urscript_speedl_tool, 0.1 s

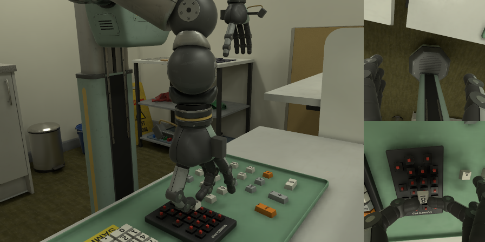R 20 283 473, 2 100 2, 63 -3 78, 10, tips 0 -16 129, 23 82 143, 0 12 131, -23 82 143. L 177 51 1041, 0 100 0, -53 0 -85, 126, tips 0 76 145, 23 -74 147, 0 -74 147, -23 -74 147. Base. Camera 327, 0 27 96, 100 2 0

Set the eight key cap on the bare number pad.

speedl(in_tool([0.002, 0.007, 0.021, 0.00, 0.00, 0.00]), a=5) # right
rq_move(255) # right
set_thumb([0.000, 0.000, 0.000]) # right
set_index([0.000, 0.000, 0.000]) # right
set_middle([0.000, 0.000, 0.000]) # right
set_ring([0.000, 0.000, 0.000]) # right
speedl(in_tool([0.000, 0.000, 0.000, 0.00, 0.00, 0.00]), a=5) # left
rq_move(0) # left
set_thumb([0.000, 0.000, 0.000]) # left
set_index([0.000, 0.000, 0.000]) # left
set_middle([0.000, 0.000, 0.000]) # left
set_ring([0.000, 0.000, 0.000]) # left
set_base([0.000, 0.000, 0.00])
